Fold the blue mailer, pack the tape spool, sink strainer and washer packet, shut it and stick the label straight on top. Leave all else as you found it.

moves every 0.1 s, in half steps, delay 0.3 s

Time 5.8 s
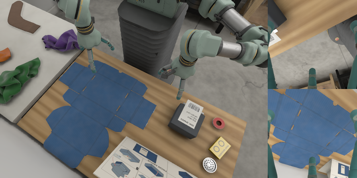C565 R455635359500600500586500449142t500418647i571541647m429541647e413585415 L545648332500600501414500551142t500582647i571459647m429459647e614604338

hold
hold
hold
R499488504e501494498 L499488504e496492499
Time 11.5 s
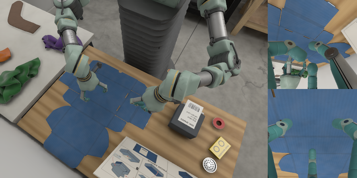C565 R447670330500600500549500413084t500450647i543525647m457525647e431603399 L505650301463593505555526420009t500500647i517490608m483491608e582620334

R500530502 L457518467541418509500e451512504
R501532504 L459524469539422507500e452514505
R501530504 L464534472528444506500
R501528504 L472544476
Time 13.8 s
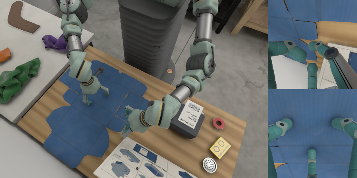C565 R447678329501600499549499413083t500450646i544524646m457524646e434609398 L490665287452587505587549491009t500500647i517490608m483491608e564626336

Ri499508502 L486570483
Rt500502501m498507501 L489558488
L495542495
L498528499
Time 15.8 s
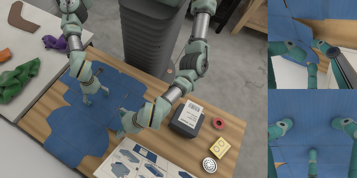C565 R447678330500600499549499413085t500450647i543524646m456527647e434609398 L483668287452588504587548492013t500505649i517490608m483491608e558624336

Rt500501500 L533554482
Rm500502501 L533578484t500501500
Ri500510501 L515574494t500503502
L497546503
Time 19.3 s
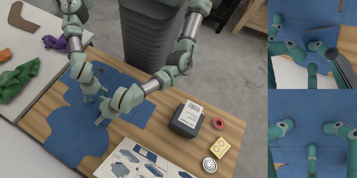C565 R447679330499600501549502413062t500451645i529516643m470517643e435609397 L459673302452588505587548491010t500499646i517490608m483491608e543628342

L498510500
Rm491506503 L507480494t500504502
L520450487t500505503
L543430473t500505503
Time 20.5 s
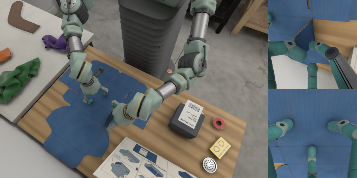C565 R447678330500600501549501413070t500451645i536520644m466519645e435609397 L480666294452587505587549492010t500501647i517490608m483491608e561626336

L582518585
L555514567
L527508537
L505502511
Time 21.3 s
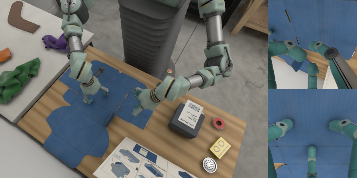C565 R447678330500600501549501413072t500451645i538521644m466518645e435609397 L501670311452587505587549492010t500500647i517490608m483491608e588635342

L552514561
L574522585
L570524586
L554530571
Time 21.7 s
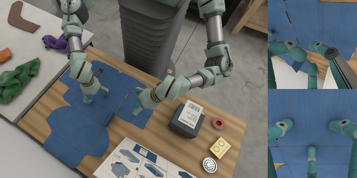C565 R447678330500600501549501413072t500451645i538521644m466518645e435609397 L504671315452588505587548492010t500500647i517490608m483491608e592636344

L534536556
L517538535
L507536519
L500524508
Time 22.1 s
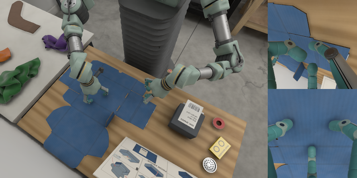C565 R447678330500600501549501413072t500451645i538521644m466518645e435609397 L515676328452587505587549491010t500500647i517490608m483491608e606640351

L495512503
L487504507t500503501
L482502511
L480500511t500505502
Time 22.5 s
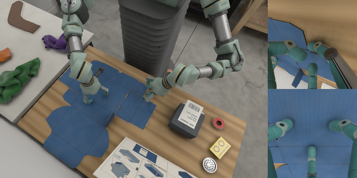C565 R447678330500600501549501413072t500451645i538521644m466518645e435609397 L516680330451587505587549491012t500497645i517490608m483491608e607642353

L484498510t500505503
L487494507t500505503
L489486507
L490474509
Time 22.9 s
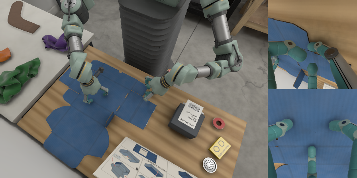C565 R447678330500600501549501413072t500451645i538521644m466518645e435609397 L514679331452587505587549492010t500499646i517490608m483491608e606643353

L488460509
L482448512t500497498
L475446514
L471454517
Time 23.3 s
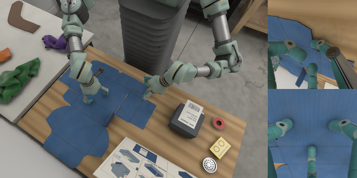C565 R447678330500600501549501413072t500450646i538521644m466518645e435609397 L513676332452588505587548492013t500506650i517490608m483491608e605642352

L473466517t500494497
L489478507t500493497
L509496496t500493497
L528536489t500493497
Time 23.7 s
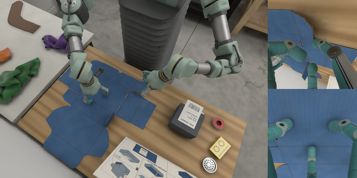C565 R447678330500600501549501413072t500450646i538521644m466518645e435609397 L510667334452588504587548492014t500506649i517490608m483491608e602638348

L541572490t500497499
L529580501t500499500
L508558508t500502501
L494528510
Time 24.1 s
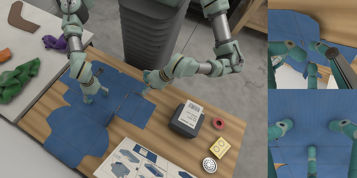C565 R447678330500600501549501413072t500451645i538521644m466519645e435609397 L513672333452588505587548491011t500498646i517490608m483491608e605640350

L493512506
hold
hold
hold
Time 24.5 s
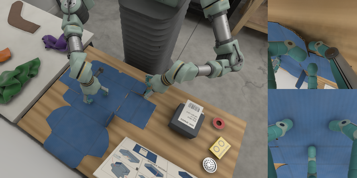C565 R447678330500600501549501413072t500451645i538521644m466518645e435609397 L514679334452587505587549491010t500500646i517490608m483491608e607643354

R499538504 L485498514
R499542504 L471498532
L455498550
R499544506 L449498560t500501501
L446498558
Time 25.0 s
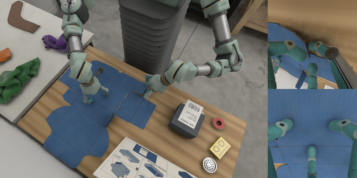C565 R447678330500600501549501413072t500450645i538521644m466518645e435609397 L513679336452587505587549492010t500500646i517490608m483491608e606644354

L449498553
L450498547
L447496544
L442486541500496500500
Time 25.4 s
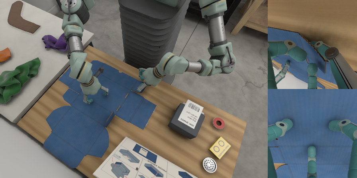C565 R447678330500600501549501413072t500450645i538521644m466518645e435609397 L504679345452587505587548492010t500501647i517490608m483491608e599647354

L438476533500494500500t500497499
L437456513500494500500t500496498
L438442492
L440438465t500492496
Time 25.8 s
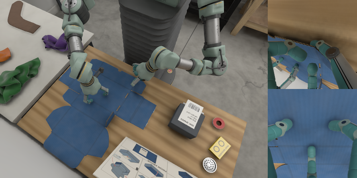C565 R447678329500600501549501413072t500450645i538521644m466518645e435609397 L496677352452588504587548493013t500506650i517490608m483491608e590650353

L444446448t500492496
L447460435t500492496
L450476430t500491496
L455494433t500490495
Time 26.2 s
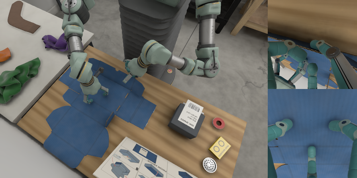C565 R447678330500600501549501413072t500450645i538521644m466518645e435609397 L487669349452588504588548495012t500504649i517490608m483491608e579645347

L463508441
R499544506 L469516448t500492495
Rt500509501i499498504m500502502 L473520455t500493496
L476518467
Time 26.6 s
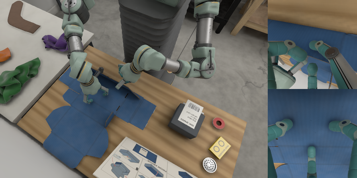C565 R447678329500600500549500413072t500451646i537522643m465518645e435609397 L481666339453588505588548495010t500500647i517490608m483491608e572642344

R502544508i499497502 L485512481
L501494506t500499500
L517482527t500501501
L533478550t500502501
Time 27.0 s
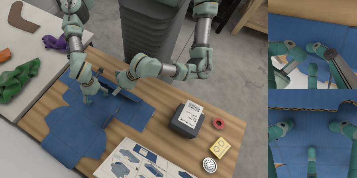C565 R447678329500600500549500413073t500452646i537523645m463520646e435609397 L477669334452588504588548494014t500494643i517490608m483491608e569642344

L540484564
L544498570t500503502
L545512567t500504503
L562518559502506501500t500505503
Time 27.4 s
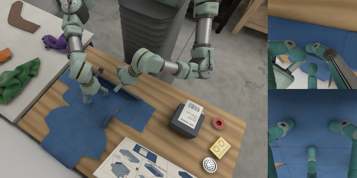C565 R447678329500600500549501413073t500452646i537523645m463520646e435609397 L481666341452588503587548494013t500494644i517490608m483491608e573642345

L583518544503514503500
L599514517503524512500
L602514488504532517500
L598516462506536523500
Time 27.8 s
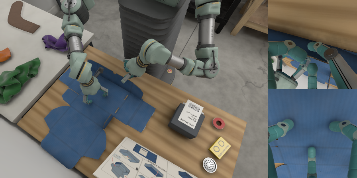C565 R447678329500600500549501413073t500452646i537523645m463520646e436609397 L491668352451587505587549492010t500499647i517490608m483491608e584646348

L593518442508536523500
L582518422508534523500
L569516411507530519500
L543510430505520513500
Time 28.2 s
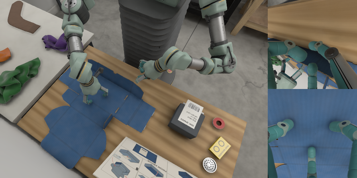C565 R447678329499600500549501413073t500452646i537523645m463520646e435609397 L509671348443580517577559477010t500500647i517490608m483491608e606645355

hold
L504500491500504502500
hold
L498500500
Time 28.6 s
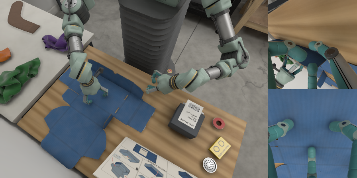C565 R447678329499600500549501413073t500452646i537523645m463520646e435609397 L518673337439574528568567470010t500500647i517490608m483491608e613641355

hold
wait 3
L496500501
hold
hold
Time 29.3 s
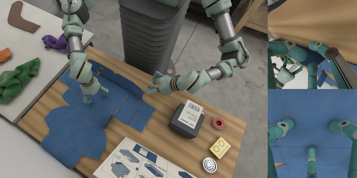C565 R447678329499600500549501413073t500452646i537523645m463520646e435609397 L518673337439574528568567469010t500500647i517490608m483491608e613641355

hold
L476510487500504500500
L455520476500506500500
L441522469
L444516466500506500500
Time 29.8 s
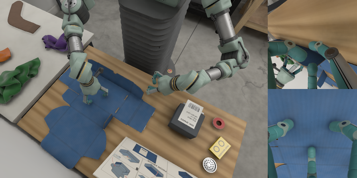C565 R447678329499600500549501413073t500452646i537523645m463520646e435609397 L518673336439574528567567469010t500500647i517490608m483491608e612641355

L447512459502516501500
L445508450505528503500m498500504
L439500451506532501500m499500505
L439478451502526501500m500500503
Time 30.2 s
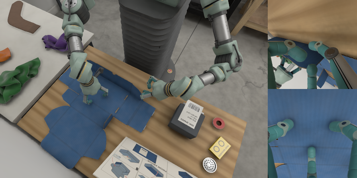C565 R447678329499600500549501413073t500452646i537523645m463520646e436609397 L510674329439573530565568466009t500500647i517490608m484491604e602642350

L437472468500522500500
L430472482500522498500
L424476500500522498500t500499499m500500499
L420480517500522498500
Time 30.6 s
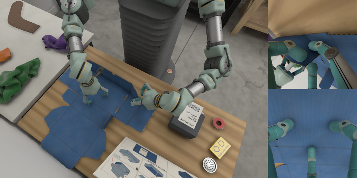C565 R447678329499600500549501413073t500452646i537523645m463520646e435609397 L499673322444572542557570457010t500501647i517490608m483491610e586636342

L427490538500522500500
L438496550500520500500
L455506560500514500500
L468512561500508500500
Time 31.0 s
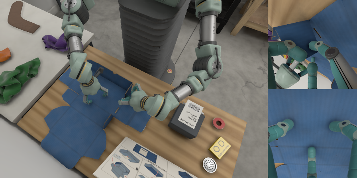C565 R447678329499600500549501413073t500452646i537523645m463520646e435609397 L487670324451572549552569450010t500500647i517490608m483491609e571631338

L483518558500504500500
L492520551t500499500
L499516539
L503514528
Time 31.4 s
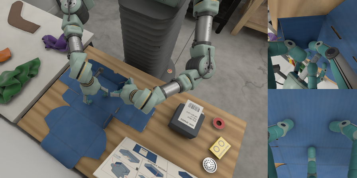C565 R447678329499600500549501413073t500452646i537523645m463520646e435609397 L481671334454572552548569446009t500500646i517490608m483491609e567634340

hold
L500502502
L499486469497492497500
L503472437495484495500t500501500
